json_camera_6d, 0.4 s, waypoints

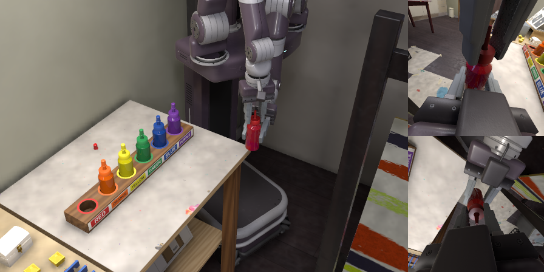R 151 -56 1414, 0 79 62, 98 -13 16, 32. L 150 0 1451, -31 77 -55, -95 -20 25, 41. Base. Camera 997, 0 -79 -62
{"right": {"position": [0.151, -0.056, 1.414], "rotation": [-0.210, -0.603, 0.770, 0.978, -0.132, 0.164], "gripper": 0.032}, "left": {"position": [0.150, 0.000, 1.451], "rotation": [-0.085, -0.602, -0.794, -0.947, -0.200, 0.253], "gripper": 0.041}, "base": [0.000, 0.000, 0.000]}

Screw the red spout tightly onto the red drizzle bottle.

{"right": {"position": [0.152, -0.055, 1.413], "rotation": [0.183, -0.608, 0.772, 0.983, 0.111, -0.146], "gripper": 0.022}, "left": {"position": [0.150, 0.000, 1.451], "rotation": [-0.081, -0.604, -0.793, -0.945, -0.207, 0.255], "gripper": 0.033}, "base": [0.000, 0.000, 0.001]}
